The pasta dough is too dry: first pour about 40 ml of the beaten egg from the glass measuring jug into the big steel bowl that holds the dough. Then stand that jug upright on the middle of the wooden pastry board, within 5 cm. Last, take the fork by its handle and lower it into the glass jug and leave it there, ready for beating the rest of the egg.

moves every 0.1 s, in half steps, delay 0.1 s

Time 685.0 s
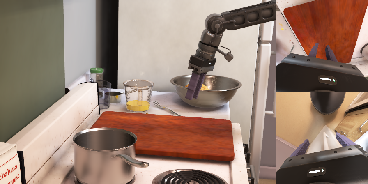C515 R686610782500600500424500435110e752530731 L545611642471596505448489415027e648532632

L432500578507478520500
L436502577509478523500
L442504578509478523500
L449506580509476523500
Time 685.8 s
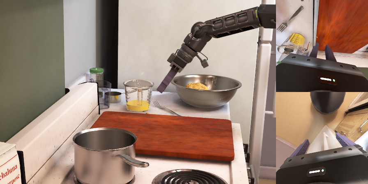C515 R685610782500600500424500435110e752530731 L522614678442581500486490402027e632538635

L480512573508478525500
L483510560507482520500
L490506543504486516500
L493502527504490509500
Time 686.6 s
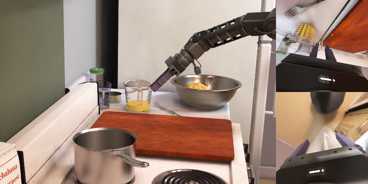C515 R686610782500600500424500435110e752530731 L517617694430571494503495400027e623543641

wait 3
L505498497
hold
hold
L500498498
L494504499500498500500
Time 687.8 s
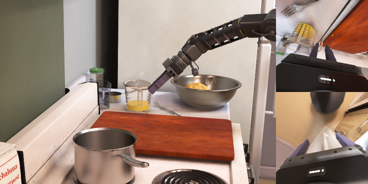C515 R686610782500600500424500435110e752530731 L513621693430571493504494400027e618547642

L468530496500498500500
L470528497
L472528497
L474526496
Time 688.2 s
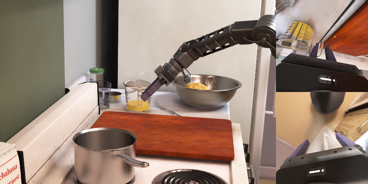C515 R685610782500600500424500435110e752530731 L506629692430571492505494400027e612553645

L479522495500500502473
L486514497
L492506500
L498500500
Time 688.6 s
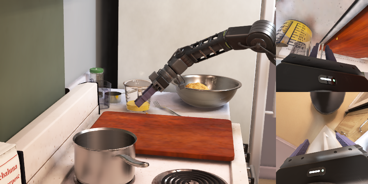C515 R685610782500600500424500435110e752530731 L501633692430571492506494400027e610556646

hold
hold
hold
hold
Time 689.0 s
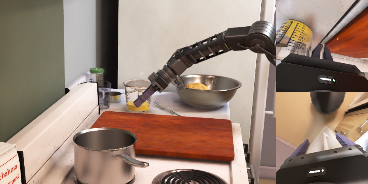C515 R685610782500600500424500435110e752530731 L501634692430570492505494400012e610556646

hold
hold
hold
L502496499
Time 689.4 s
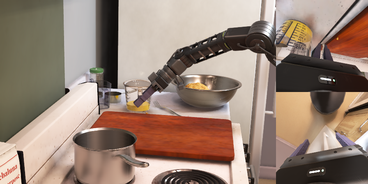C515 R685610782500600500424500435110e752530731 L501634692430571491505493400012e609556646

hold
hold
L504488499
L506480499502502500500
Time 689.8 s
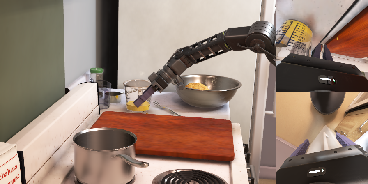C515 R685610782500600500424500435110e752530731 L501634692430571491505493400012e610556646

L512462503502502500500
L518444502503502503500e518480486
L526426502501502502500
L529416499500502502500
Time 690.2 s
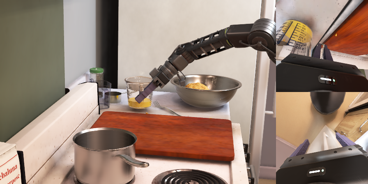C515 R685610782500600500424500435110e753530731 L503626691429570491504491400012e614552644

L530414503500504502500
L530418503500504502500
L532422506495506503500
L533428508492510506500
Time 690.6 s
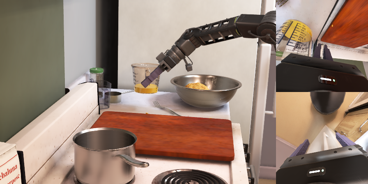C515 R685610782500600500424500435110e753530731 L509609692428569490501487401012e621545642

L535438509488512505500
L539446510484514506500
L540454514482518508500
L541460516480520507500
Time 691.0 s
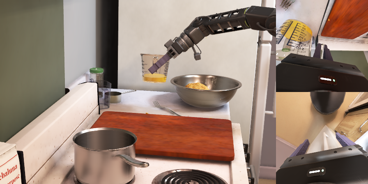C515 R685610782500600500424500435110e752530731 L517597694424564489491473404012e628540641

L543466519480520507500
L545468519477522509500
L547468520477522509500
L546470522478520507500
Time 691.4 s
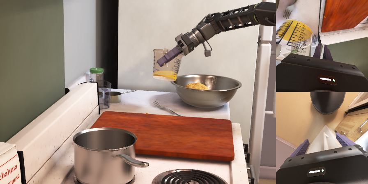C515 R685610782500600500424500435110e752530731 L526591698418557490478454414012e635536640

L548474524478520507500
L549474526475522508500
L552474525475522508500
L552476523478520507500
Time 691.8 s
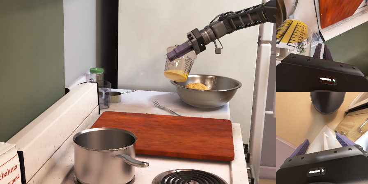C515 R685610782500600500424500435110e752530731 L536585703413549493469436430012e641534638

L548480522480520505500
L544484521482518506500
L537486517484514504500
L530488513489510503500
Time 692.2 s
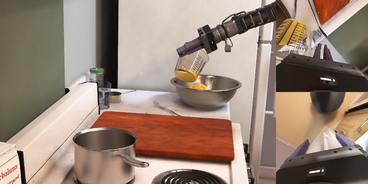C515 R686610782500600500424500435110e752530731 L545582708410544497464423447012e645532637

L523490508493506502500
L516494504496504501500
hold
L504496501502500499500
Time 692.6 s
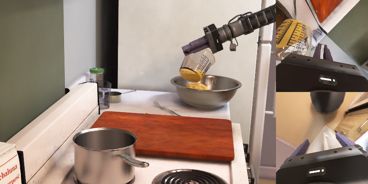C515 R686610782500600500424500435110e752530731 L549581710409542499463419454012e647532637

hold
L502496499
L502496499502500499500
hold
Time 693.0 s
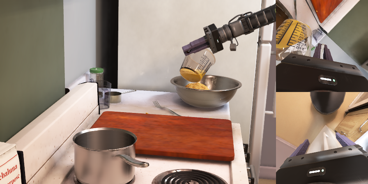C515 R686610782500600500424500435110e752530731 L549581710409542499463419453012e646532637

hold
hold
hold
hold
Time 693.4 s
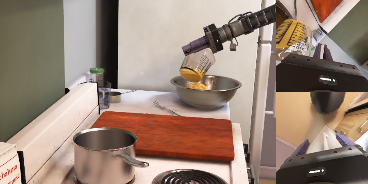C515 R686610782500600500424500435110e752530731 L549581710409542499463420453012e646532637

hold
hold
hold
L506492501500500502500
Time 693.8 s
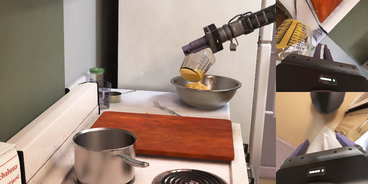C515 R686610782500600500424500435110e752530731 L549581710409542499463420453012e646532637

L507490504497500505500
L511490507494500509500
L512490509491500510500
L514488510489500512500
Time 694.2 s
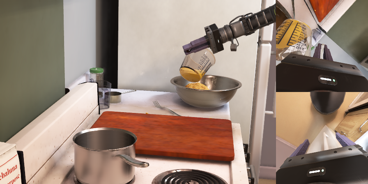C515 R686610782500600500424500435110e752530731 L550580711407537497468415457012e644532638

L514488510489500510500
L512490509492500508500
L511492507494500507500
L509492506495500505500
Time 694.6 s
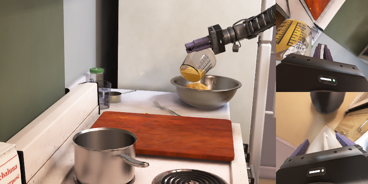C515 R686610782500600500424500435110e752530731 L552579713404529494475410465012e641533641

L507492506495500503500
L505494503497500503500
L506494501497500503500
hold
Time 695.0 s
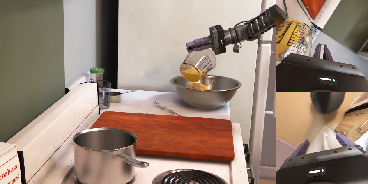C515 R686610782500600500424500435110e752530731 L553578715404526493478408468012e639534642

hold
hold
hold
hold
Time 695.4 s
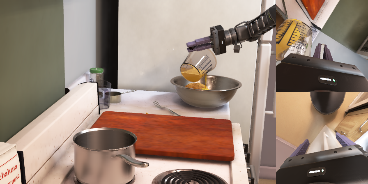C515 R686610782500600500424500435110e752530731 L553578715403525492478407469012e639534642

hold
hold
hold
hold
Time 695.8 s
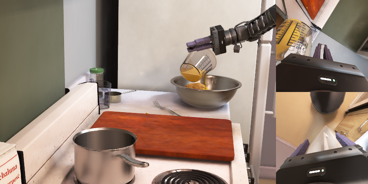C515 R686610782500600500424500435110e752530731 L553578715403525492478407469012e639534642

hold
hold
hold
hold
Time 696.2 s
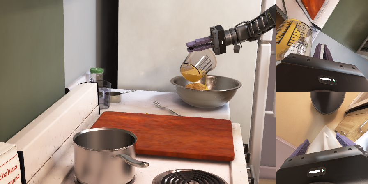C515 R686610782500600500424500435110e752530731 L553578715403525492478407469012e639534642

hold
hold
L499498496505500497500
L496500491512500493500
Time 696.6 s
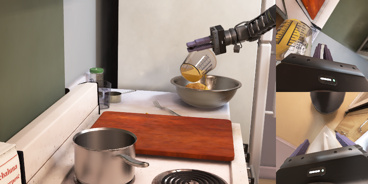C515 R686610782500600500424500435110e752530731 L553578715404525493478408469012e640534642

L490504481520500484500
L487508476526500479500
L484510471528498478500
L483512467529498480500
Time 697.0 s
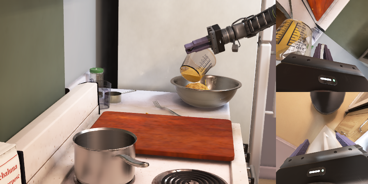C515 R686610782500600500424500435110e752530731 L550580711407538498467417455012e646532637

L482514454529492482500
L482516440528486486500
L479516425527480490500e533492490
L478516412527476492500e533492492
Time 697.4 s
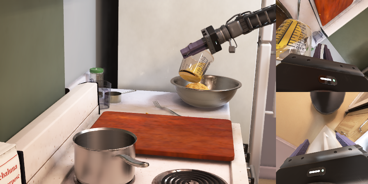C515 R686610782500600500424500435110e752530731 L545584700412548500463433436012e654530633

L482518407525474492500e529496493
L484520407527472492500
L484520405526472494500
L485520408526472494500
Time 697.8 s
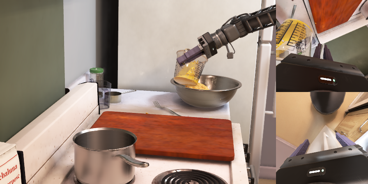C515 R686610782500600500424500435110e752530731 L540590680416553492474448419012e660529631

L487522410526472494500
L487524410524472494500
L486528412524474494500
L486530412524476494500
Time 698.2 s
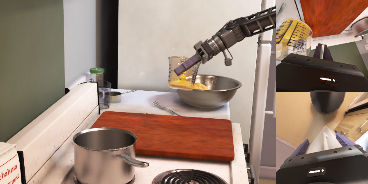C515 R685610782500600500424500435110e752530731 L537596660421559485491464407012e661529630

L486532412522478495500
L486536412519478497500
L486542416519482497500
L484546416517484496500
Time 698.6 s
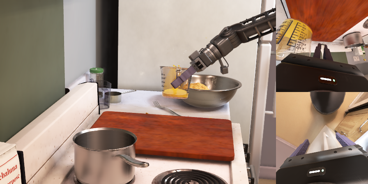C515 R685610782500600500424500435110e752530731 L533604641426564480506477403012e658530630

L482546415515486498500
L479546417515486499500
L481546419515486499500
L483544426515488499500
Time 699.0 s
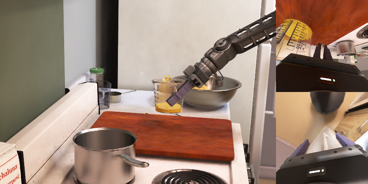C515 R685610782500600500424500435110e752530731 L527616622430568479516486402012e650532629

L489538444513492499500
L495530462508494500500
L498522481
L503518495
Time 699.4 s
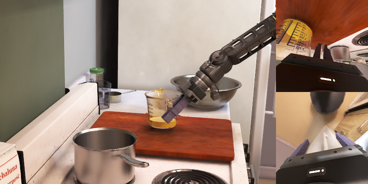C515 R685610782500600500424500435110e752530731 L524625610432570478522491403012e643534629

L505512503
L505508503
L505502503506500499500
hold
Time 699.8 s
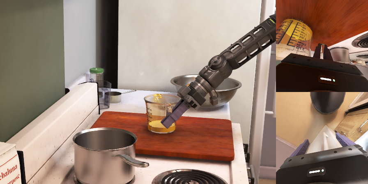C515 R685610782500600500424500435110e752530731 L524627610431570479522493403012e642534628

hold
hold
hold
hold
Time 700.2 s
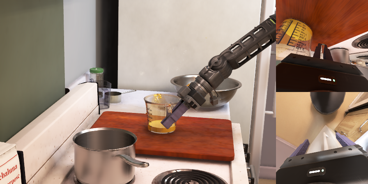C515 R685610782500600500424500435110e752530731 L524627610432570479522493403012e642534629

hold
hold
hold
hold
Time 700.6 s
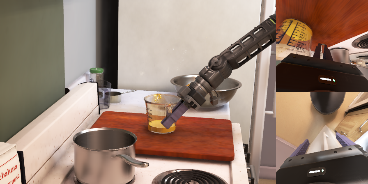C515 R685610782500600500424500435110e752530731 L524627610432570479522493403012e642534629

hold
hold
hold
hold
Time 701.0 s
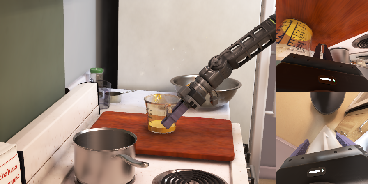C515 R685610782500600500424500435110e752530731 L524627610432570479522493403012e642534629

hold
hold
hold
hold
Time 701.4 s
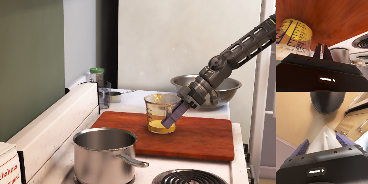C515 R685610782500600500424500435110e752530731 L524627610432570479522493403012e642534629

hold
hold
hold
hold
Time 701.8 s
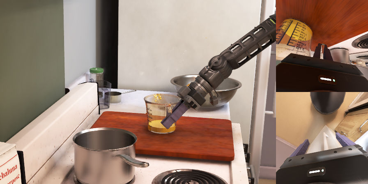C515 R685610782500600500424500435110e752530731 L524627610432570479522493403012e642534629

hold
hold
hold
hold
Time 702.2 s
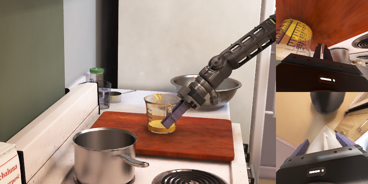C515 R685610782500600500424500435110e752530731 L524627610432570479522493403012e642534629

hold
hold
hold
hold
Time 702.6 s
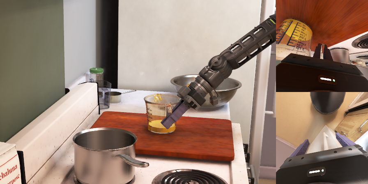C515 R685610782500600500424500435110e752530731 L524627610432570479522493403012e642534629

hold
hold
hold
hold
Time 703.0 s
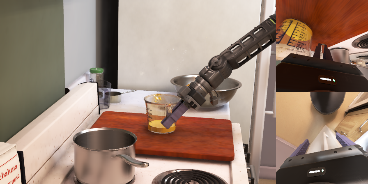C515 R685610782500600500424500435110e752530731 L524627610432570479522493403012e642534629

hold
hold
hold
hold
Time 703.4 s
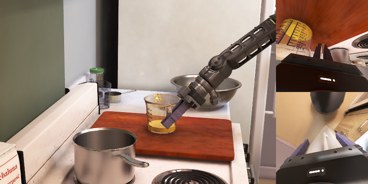C515 R685610782500600500424500435110e752530731 L524627610432570479522493403012e642534629

hold
hold
hold
hold
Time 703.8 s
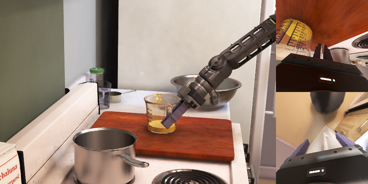C515 R685610782500600500424500435110e752530731 L524627610432570479522493403012e642534629

hold
hold
hold
hold
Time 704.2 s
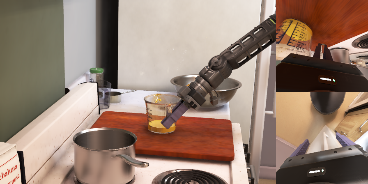C515 R685610782500600500424500435110e752530731 L524627610432570479522493403012e642534629

hold
hold
hold
hold
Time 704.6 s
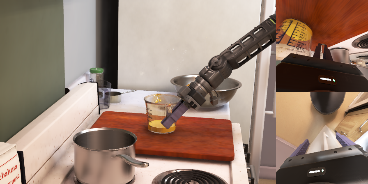C515 R685610782500600500424500435110e752530731 L524627610432570479522493403012e642534629

hold
hold
hold
hold
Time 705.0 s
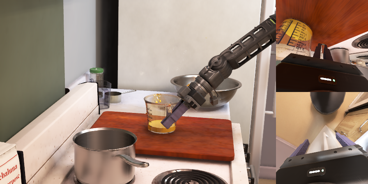C515 R685610782500600500424500435110e752530731 L524627610432570479522493403012e642534629

hold
hold
hold
hold
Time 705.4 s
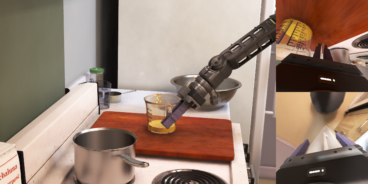C515 R685610782500600500424500435110e752530731 L524627610432570479522493403012e642534629

hold
hold
hold
hold
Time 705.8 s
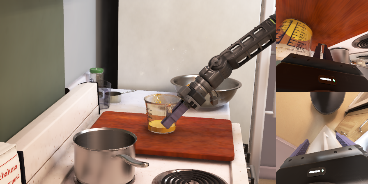C515 R685610782500600500424500435110e752530731 L524627610432570479522493403012e642534629

hold
hold
hold
hold
